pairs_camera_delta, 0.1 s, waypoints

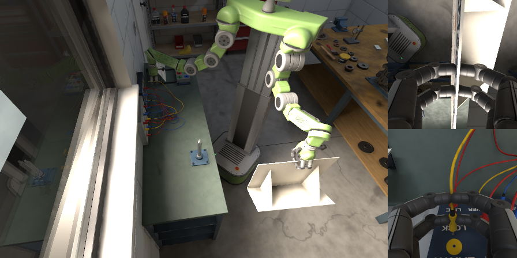R -314 -374 1685, -4 63 77, 13 77 -62, 0, tips 18 -6 129, 18 5 129, -18 11 128, -18 -10 128. L 535 172 1084, 1 63 77, 9 77 -63, 0, tips 18 13 129, 18 -2 128, -18 -2 129, -18 13 129. Base. Camera 1250, -1 -63 -78

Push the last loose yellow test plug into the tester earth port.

R: position x=-20 y=+1 z=-3 thumb thumb_x=+0 thumb_y=+20 thumb_z=-16 index index_x=+0 index_y=-29 index_z=-27 middle middle_x=+0 middle_y=-29 middle_z=-23 ring ring_x=+0 ring_y=+29 ring_z=-24 | L: position x=+0 y=-1 z=-1 rotation rx=-0.4 ry=+0.0 rz=+0.0 thumb thumb_x=+0 thumb_y=-10 thumb_z=-6 index index_x=+0 index_y=+16 index_z=-14 middle middle_x=+0 middle_y=+16 middle_z=-13 ring ring_x=+0 ring_y=-18 ring_z=-13
